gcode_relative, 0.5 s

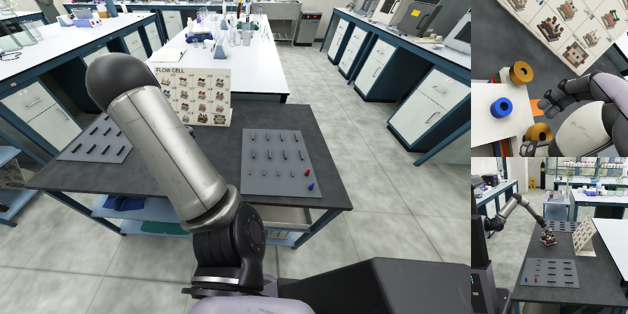R 307 -583 103, 3 -1 -100, -25 -97 0, 35, tips 10 12 105, 20 60 105, 5 60 105, -8 34 55. Base. Head -86 49. Camera 56 -79 604, 5 -66 -75, -100 -7 0

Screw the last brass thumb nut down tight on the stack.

G91 G1 X-16.0 Y-18.6 Z-0.7 A0.0 B0.0 C0.0 S24.9
M100 (thumb) 1.2 3.9 -0.6
